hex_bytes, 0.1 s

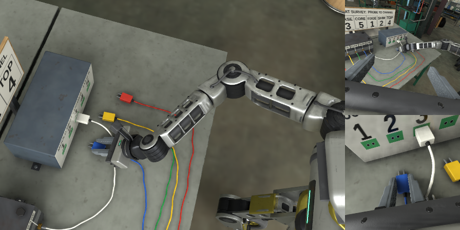R -92 1092 378, -74 64 21, 27 0 96, 24. L 177 735 -93, -45 33 83, 88 -1 48, 110. Camera 1108, 10 91 41, 99 -11 0

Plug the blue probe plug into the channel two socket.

8688067DD800800800FFF800800800800800800000
